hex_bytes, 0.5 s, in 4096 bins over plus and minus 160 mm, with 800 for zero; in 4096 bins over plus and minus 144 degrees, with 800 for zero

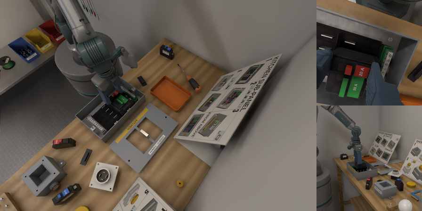R -180 624 392, 6 100 7, 62 -9 78, 56. Base. Camera 713, 0 89 45, 100 1 0

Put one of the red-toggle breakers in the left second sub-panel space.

8087E691580080080082B800800800
